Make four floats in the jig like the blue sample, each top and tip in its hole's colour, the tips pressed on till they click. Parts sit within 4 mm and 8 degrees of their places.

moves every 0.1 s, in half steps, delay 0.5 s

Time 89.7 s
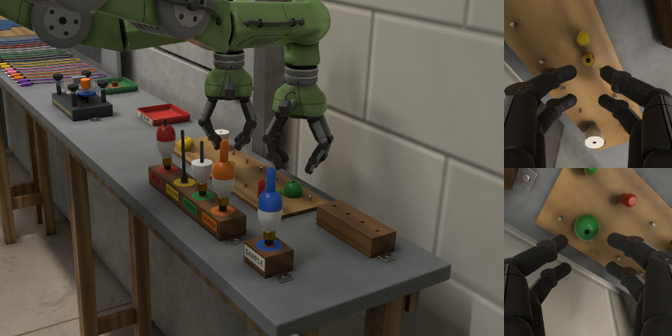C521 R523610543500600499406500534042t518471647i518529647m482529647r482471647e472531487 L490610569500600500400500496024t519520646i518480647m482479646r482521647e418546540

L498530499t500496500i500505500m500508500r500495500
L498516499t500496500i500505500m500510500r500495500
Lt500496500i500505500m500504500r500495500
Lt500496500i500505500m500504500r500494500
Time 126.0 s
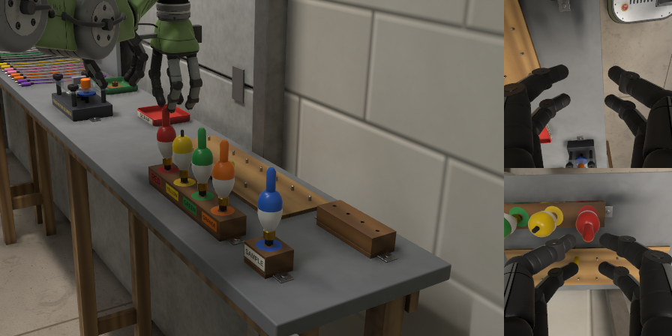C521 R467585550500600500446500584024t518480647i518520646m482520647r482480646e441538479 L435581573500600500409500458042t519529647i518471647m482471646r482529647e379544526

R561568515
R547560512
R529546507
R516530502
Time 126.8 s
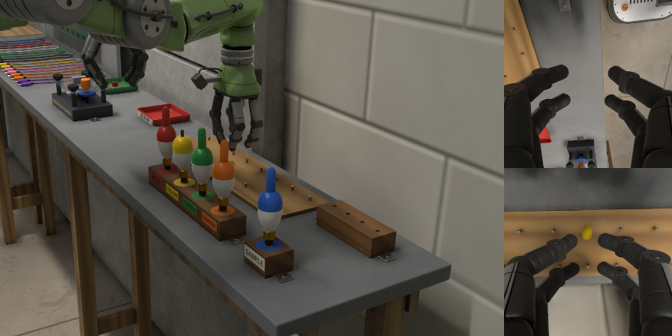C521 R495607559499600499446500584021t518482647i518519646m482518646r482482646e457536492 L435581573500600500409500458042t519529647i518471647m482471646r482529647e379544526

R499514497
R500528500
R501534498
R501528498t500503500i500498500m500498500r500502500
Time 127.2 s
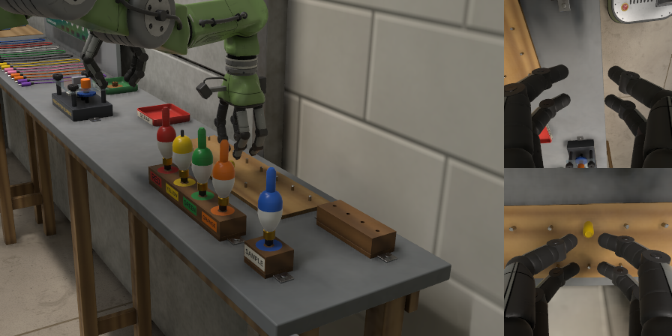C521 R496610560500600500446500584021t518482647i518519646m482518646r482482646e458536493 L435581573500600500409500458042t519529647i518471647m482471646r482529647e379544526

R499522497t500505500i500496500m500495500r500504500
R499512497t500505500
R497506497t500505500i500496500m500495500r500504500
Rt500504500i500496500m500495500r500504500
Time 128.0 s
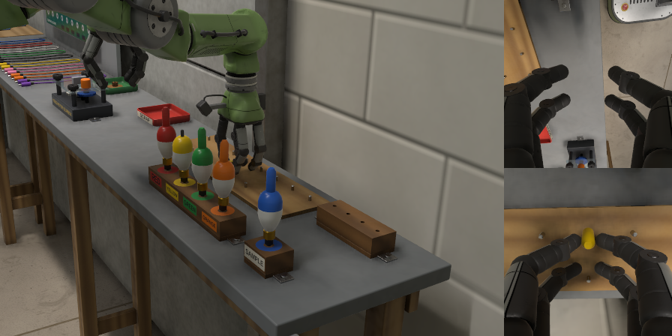C521 R496618560500600500446500584013t518486647i518516646m482514646r482485646e459537495 L435581573500600500409500458042t519529647i518471647m482471646r482529647e379544526

R499494497i500488495
R499472497t500510496i500487495m500493497r500507497
R496446494
R485428479
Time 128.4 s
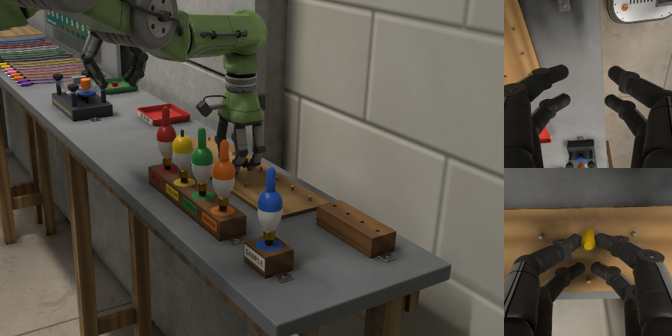C521 R496618560500600500446500584011t518487647i518514647m482510646r482489646e459537495 L435581573500600500409500458042t519529647i518471647m482471646r482529647e379544526

R473420466
R462420453
R455422446
R450428440
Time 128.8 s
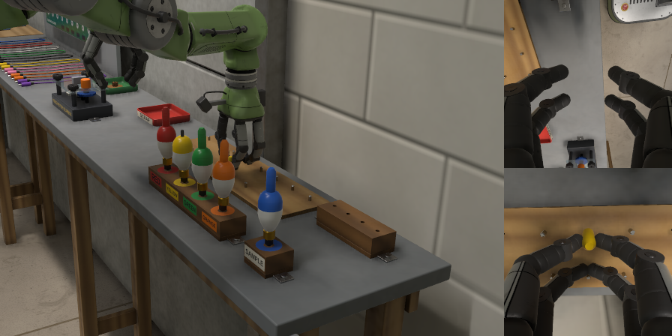C521 R496616560500600500446500584009t518489646i518514646m482506644r482493644e459537494 L435581573500600500409500458042t519529647i518471647m482471646r482529647e379544526

R450432440
R455442446
R460454454
R471468465
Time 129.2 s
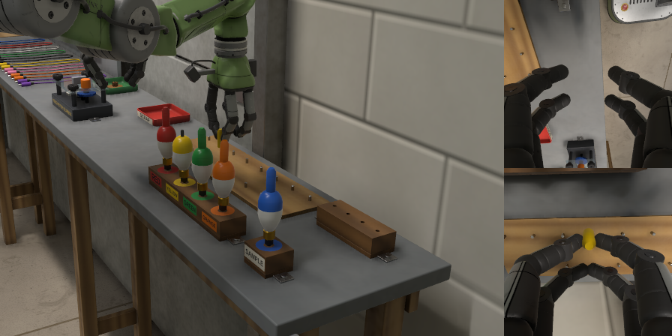C521 R491599553500600501446499584009t518489646i518514646m482505644r482493644e454540486 L435581573500600500409500458042t519529647i518471647m482471646r482529647e379544526

R481478477
R490490487
hold
hold
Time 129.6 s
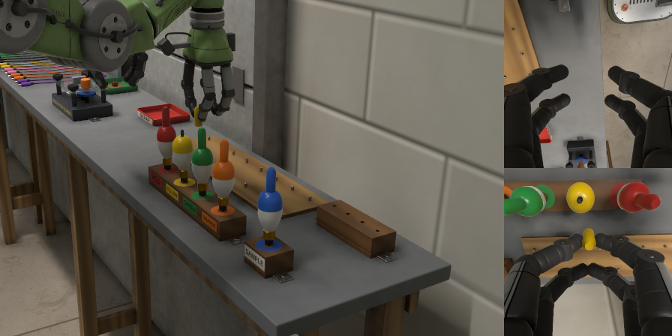C521 R482586542501600501446499584009t518489646i518514646m482505644r482493644e446541475 L435581573500600500409500458042t519529647i518471647m482471646r482529647e379544526

hold
R492504493
R487510489
R487512489
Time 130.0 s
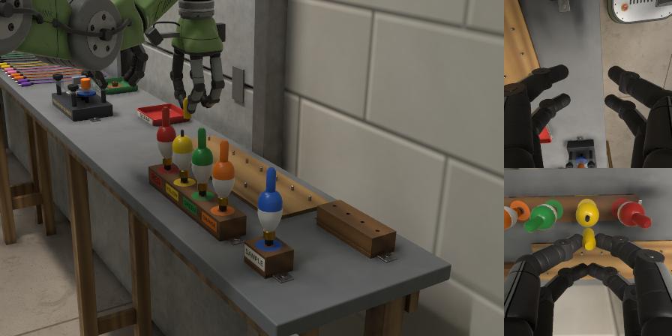C521 R478581537500600501446500584009t518489646i518514646m482505644r482493644e444539471 L435581573500600500409500458042t519529647i518471647m482471646r482529647e379544526

R490512492
R495512496
R499512497
R501514498
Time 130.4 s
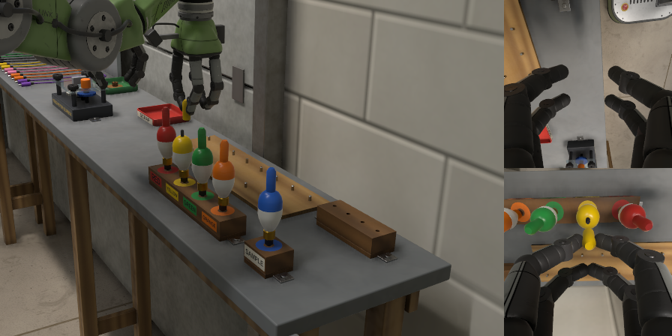C521 R478582537500600500446500584009t518489646i518514646m482505644r482493644e443539470 L435581573500600500409500458042t519529647i518471647m482471646r482529647e379544526

R499516497
hold
hold
R499502497
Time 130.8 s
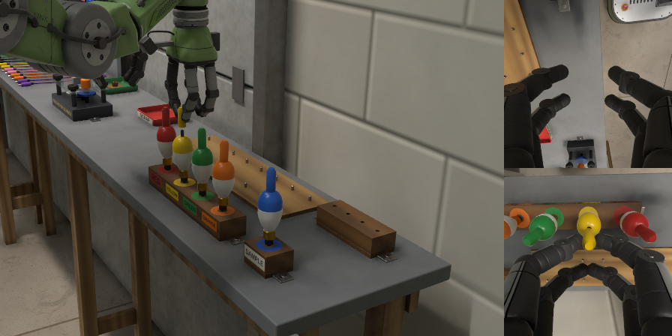C521 R476585535500600500446500584009t518489646i518514646m482505644r482493644e442542469 L435581573500600500409500458042t519529647i518471647m482471646r482529647e379544526

hold
R499504497t500512495i500481492m500489495r500511495
R499510497t500522488i500467481m500475485r500525485
R501518498t500533479i500455467m500463471r500537472e499500497
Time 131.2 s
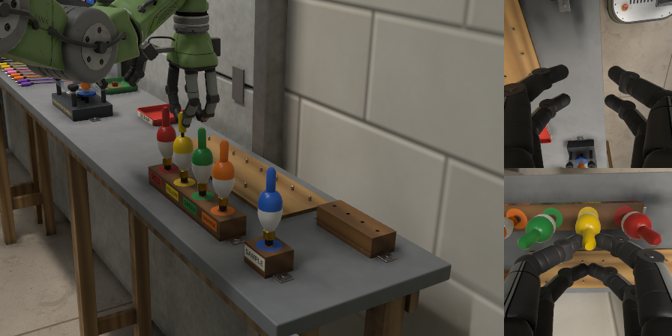C521 R476587535500600500446500584009t518489646i518514646m482505644r482493644e442543468 L435581573500600500409500458042t519529647i518471647m482471646r482529647e379544526

R501530498t500533478i500455466m500463470r500537471
R501536496r500537471
R500532494
R500522494i500456468
R498508493
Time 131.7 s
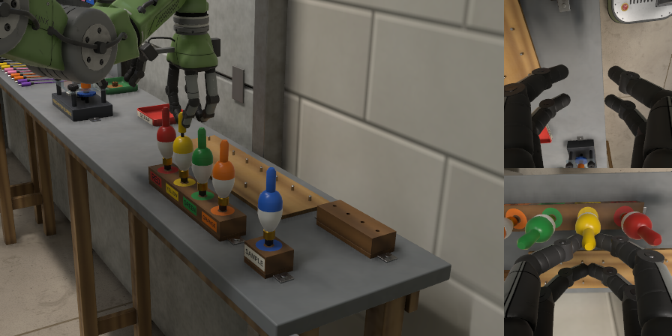C521 R476588536500600500446500584008t518489646i518513646m482505643r482494643e442543468 L435581573500600500409500458042t519529647i518471647m482471646r482529647e379544526

R500496496
R501496498
R499496497
hold
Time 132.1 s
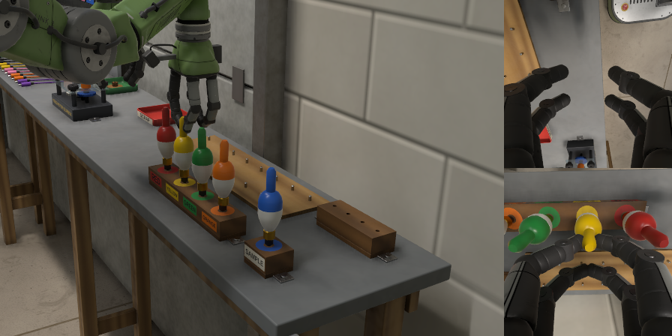C521 R476590536500600501446499584006t518491645i518513645m482504643r482495643e442543469 L434580573500600500409500458042t519529647i518471647m482471646r482529647e379543526

hold
hold
hold
hold
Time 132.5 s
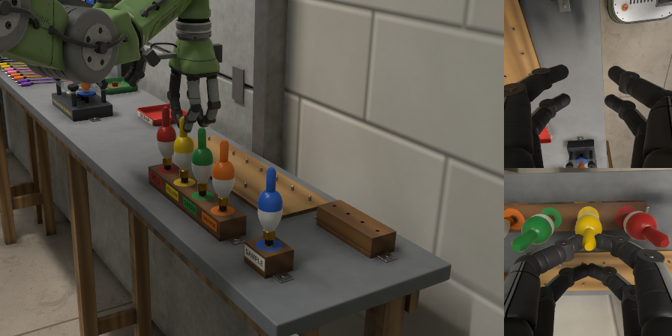C521 R477590536499600500446500584006t518490645i518513645m482504643r482495643e442543468 L435581573500600500409500458042t519529647i518471647m482471646r482529647e379544526

R505500498t500531480i500458471m500466473r500534474
R509498495t500525486i500464479m500472481r500528482
R506498496t500520490i500471486m500479488r500521488
R501498496t500517492i500476489m500483491r500517492
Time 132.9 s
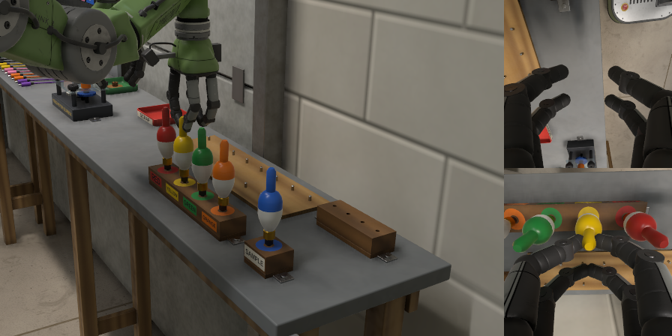C521 R476590535500600500446500584006t518490645i518513645m482504643r482495643e442543468 L435581573500600500409500458042t519529647i518471647m482471646r482529647e379543526

Rt500515493i500479490m500486493r500514493
Rt500514494i500481492m500488494r500512494
Rt500512494i500484493m500490495r500510495
R491500501t500512495i500485494m500491496r500509496
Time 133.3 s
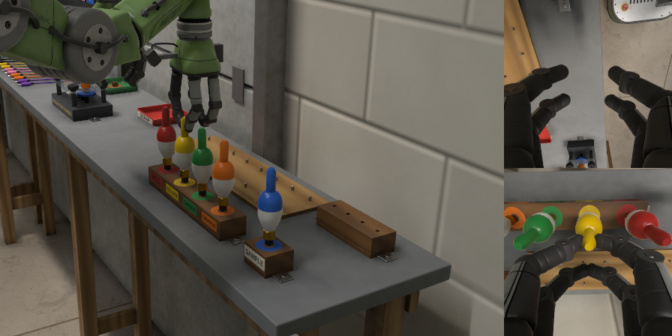C521 R477590535500600500446500584007t518490645i518513645m482504643r482495643e442543468 L435581573500600500409500458042t519529647i518471647m482471646r482529647e379543526

R487500501t500509496i500489496m500494497r500506497
R489498500t500503499i500496499m500498499r500502499
Rt500499500i500500499m500500499r500499500
Rt500499500i500501500m500501500
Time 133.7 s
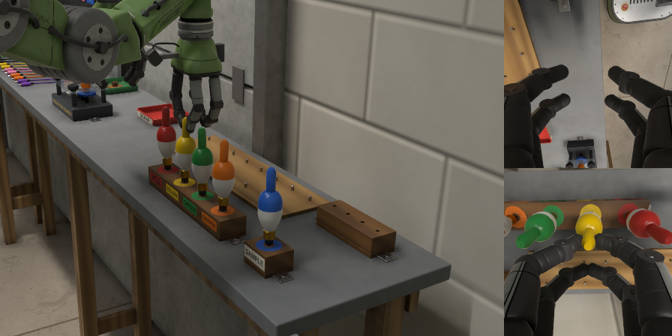C521 R478590535500600500446500584008t518489646i518513646m482505644r482494644e443543468 L435581573500600500409500458042t519529647i518471647m482471646r482529647e379543526

R498500499t500498500i500501500m500501500r500499500
Rt500498500i500502500m500502500r500498500
Rt500494500i500506500m500508501r500494501
Rt500494499i500507500m500510501r500491501
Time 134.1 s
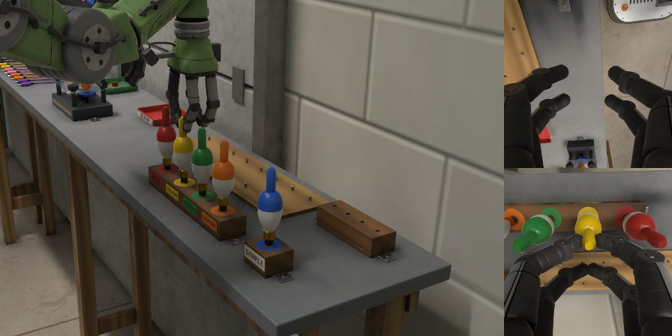C521 R476590536500600500446500584010t518488647i518514646m482506644r482493644e442543468 L435581573500600500409500458042t519529647i518471647m482471646r482529647e379543526

Rt500495500i500504501m500510502r500491502
Ri500500501
Ri500499500m500504501r500496501
hold
hold
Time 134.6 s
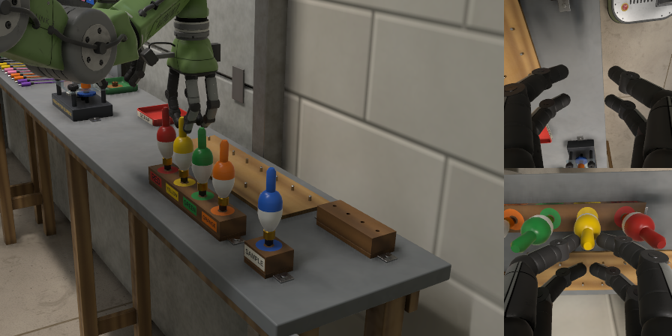C521 R476590536500600500446500584019t518483647i518518646m482511645r482489645e442543468 L435581573500600500409500458042t519529647i518471647m482471646r482529647e379543526

hold
R502472494r500499500
R507448488
R530446467
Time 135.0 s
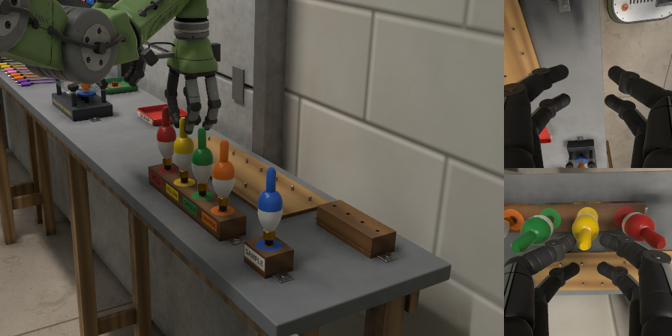C521 R476590536500600500446500584025t518480647i518520647m482519646r482481646e442543468 L435581573500600500409500458042t519529647i518471647m482471646r482529647e379543526

R552460443
R570476426
R574486421
R576494420
R576498420
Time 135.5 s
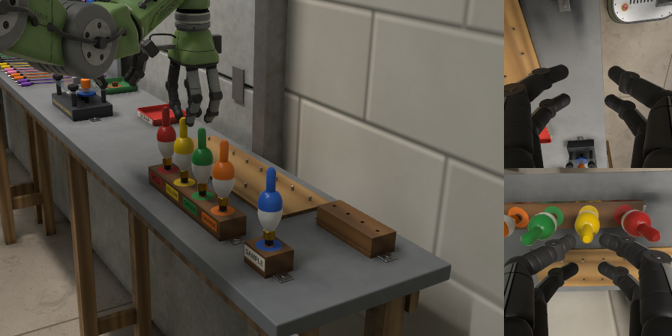C521 R477584535500600500446500584024t518480647i518520646m482519646r482480646e442541468 L435581573500600500409500458042t519529647i518471647m482471646r482529647e379543526

R574502421
R574502421
R574504421
R573504423
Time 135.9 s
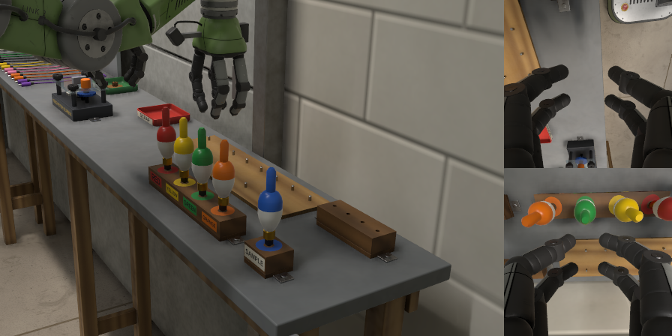C521 R490579522500600501446499584024t518480647i518520646m482519646r482480646e445537462 L435581573500600500409500458042t519529647i518471647m482471646r482529647e379543526

R566506431e528490488
R554504444
R538504459
R524502473
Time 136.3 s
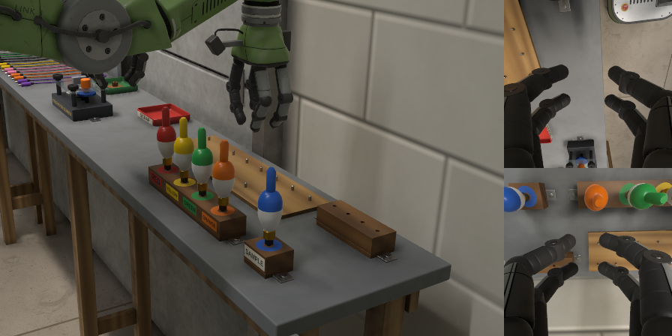C521 R507579506499600501446499584024t518480647i518520646m482519646r482480646e450537458 L435581573500600500409500458042t519529647i518471647m482471646r482529647e379543526

R510500487
R501498496
hold
hold
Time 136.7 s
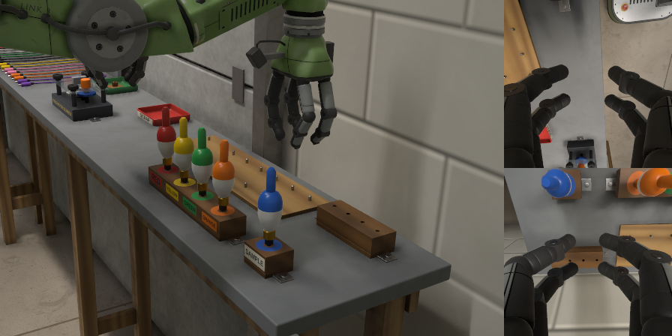C521 R520580493499600501446499584024t518480647i518520646m482519646r482480646e456535455 L435581573500600500409500458042t519529647i518471647m482471646r482529647e379543526

hold
hold
R497498501
hold
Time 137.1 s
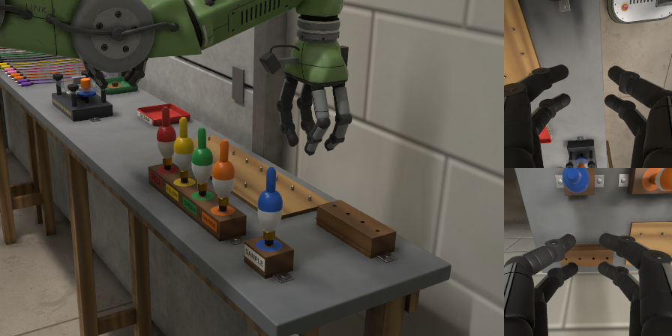C521 R525581488500600500446499584024t518480647i518520646m482519646r482480646e457535454 L435581573500600500409500458042t519529647i518471647m482471646r482529647e379543526

hold
hold
hold
R498500499
hold
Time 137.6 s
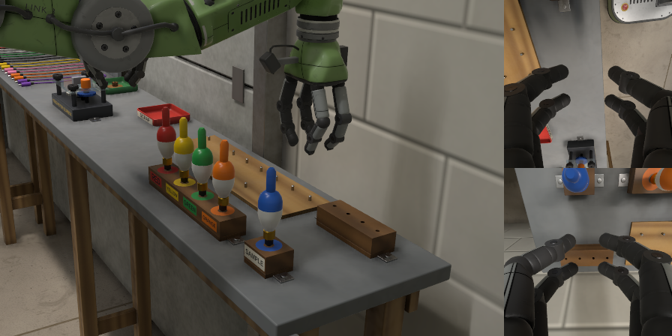C521 R525581488500600500446500584024t518480647i518520646m482519646r482480646e457535454 L435581573500600500409500458042t519529647i518471647m482471646r482529647e379543526

hold
hold
hold
hold
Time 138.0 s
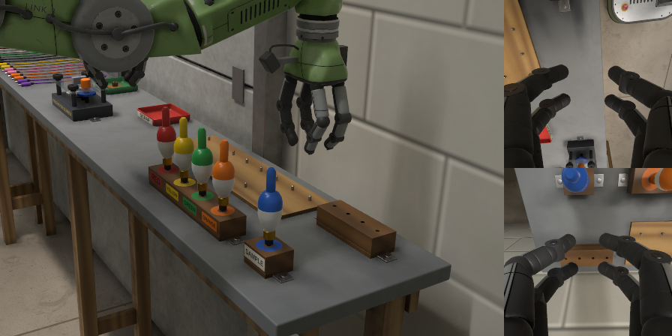C521 R524580489500600500446500584024t518480647i518520646m482519646r482480646e457535454 L435581573500600500409500458042t519529647i518471647m482471646r482529647e379543526

hold
hold
hold
hold
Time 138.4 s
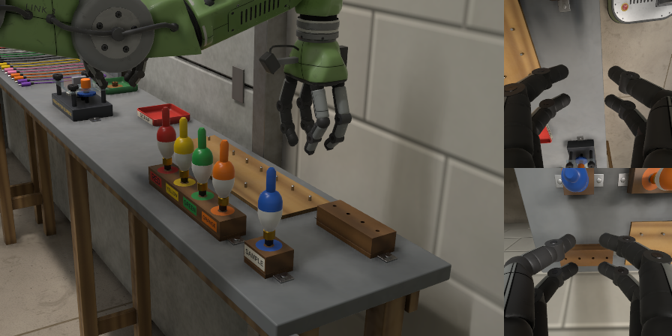C521 R524581489500600500446500584024t518480647i518520646m482519646r482480646e457535454 L435581573500600500409500458042t519529647i518471647m482471646r482529647e379543526

done
